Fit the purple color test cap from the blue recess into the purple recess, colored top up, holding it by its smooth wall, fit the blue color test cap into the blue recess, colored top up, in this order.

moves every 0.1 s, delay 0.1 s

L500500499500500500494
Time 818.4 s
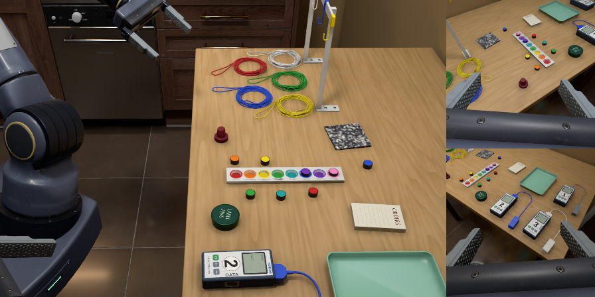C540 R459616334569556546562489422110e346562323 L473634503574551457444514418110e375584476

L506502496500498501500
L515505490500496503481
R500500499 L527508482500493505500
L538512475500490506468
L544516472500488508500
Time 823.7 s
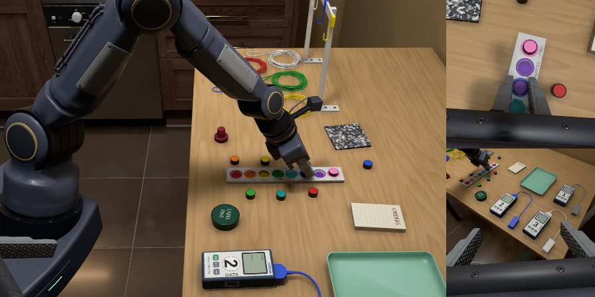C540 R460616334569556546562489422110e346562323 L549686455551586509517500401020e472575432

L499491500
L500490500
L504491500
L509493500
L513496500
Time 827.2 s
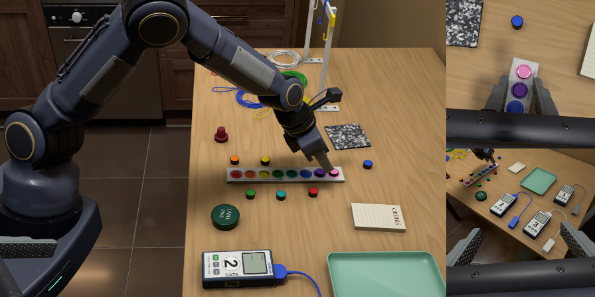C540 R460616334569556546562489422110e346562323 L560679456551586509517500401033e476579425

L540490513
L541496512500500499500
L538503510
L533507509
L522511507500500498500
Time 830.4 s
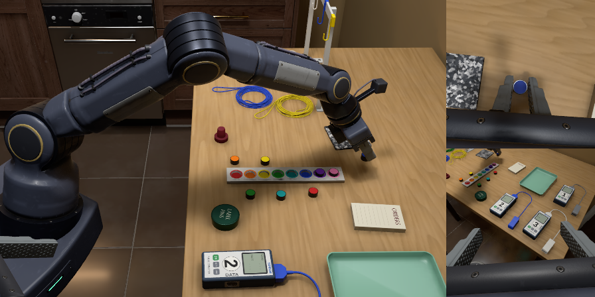C540 R460616334569556546562489422110e346562323 L579678462553584509518500402020e486591426

L447489487
L446497487
L449505488
L456511490
L469515493
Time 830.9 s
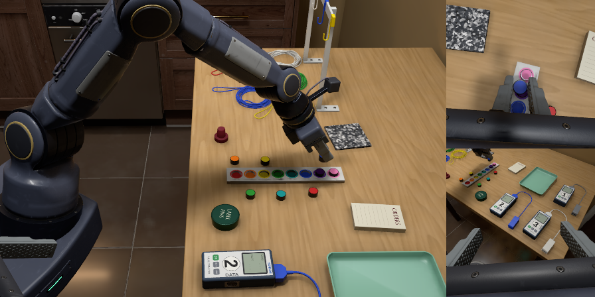C540 R460616334569556546562489422110e346562323 L553678456553584509518500402020e470574428

L482516496
L492511499
hold
hold
hold
L499500500
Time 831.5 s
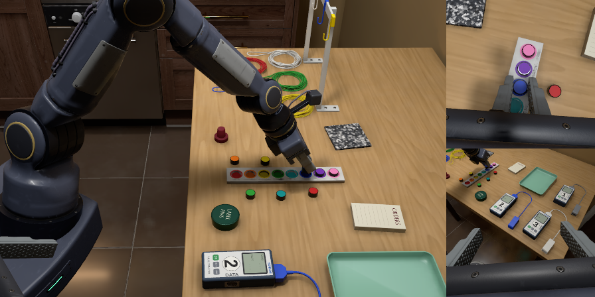C540 R460616333569556546562489422110e346562323 L549682455552585509518500402020e470574431

L499503500
L499505500
L499505500
L499504500
L499504500
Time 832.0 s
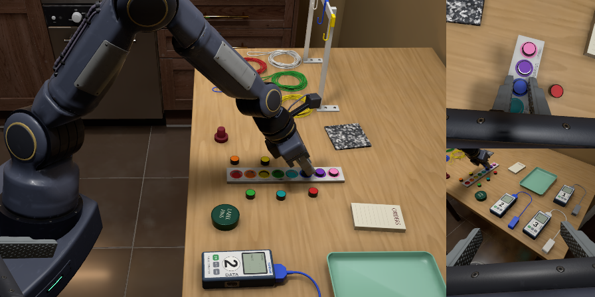C540 R460616334569556546562489422110e346562323 L549685455552585509518500402020e471575433

L499504501
L499503500
hold
hold
L499499500500500500513
hold
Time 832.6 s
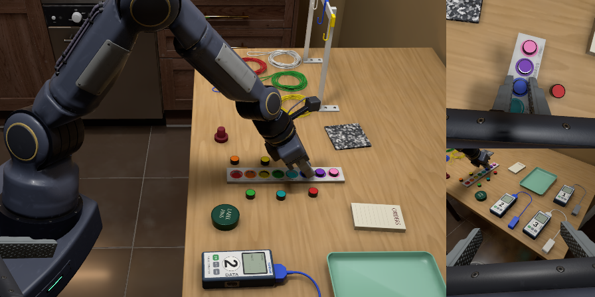C540 R460616334569556546562489422110e346562323 L549686455552585509518500402020e472575434

hold
hold
hold
L499494500
L499488500500500500507
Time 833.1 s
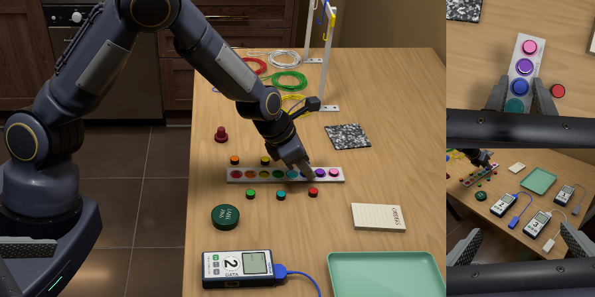C540 R460616334569556546562489422110e346562323 L549686455552585510518500402033e471575433

L498481500
L496476500500500500513
L491468498
L486460497500500500507
L482456497
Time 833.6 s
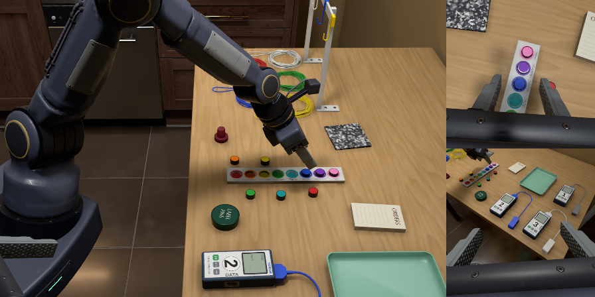C540 R460616334569556546562489422110e346562323 L546671454552585509518500402060e461568426

L480459497
L483470497
L488480498
L493490500
hold
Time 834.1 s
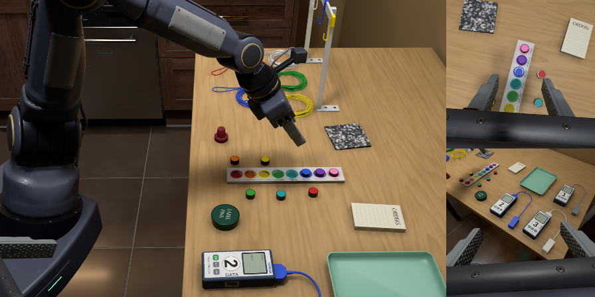C540 R460616333569556546562489422110e346562323 L538657453552585509518500402060e448562422

hold
L500499500
hold
hold
hold
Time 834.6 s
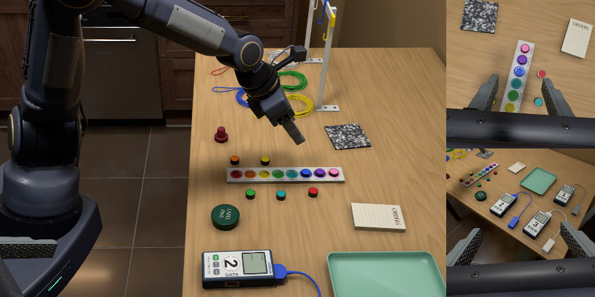C540 R460616333569556546562489422110e346562323 L538657453552585509518500402060e448562422

hold
hold
hold
hold
hold
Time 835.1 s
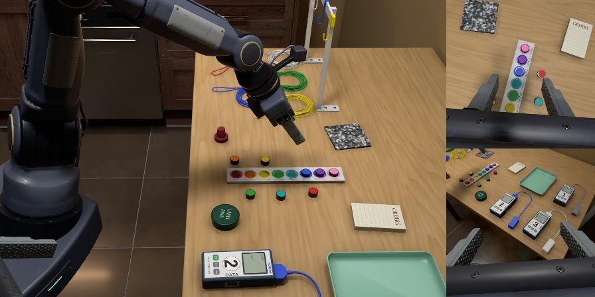C540 R460616333569556546562489422110e346562323 L538657453552585509518500402060e448562422

done
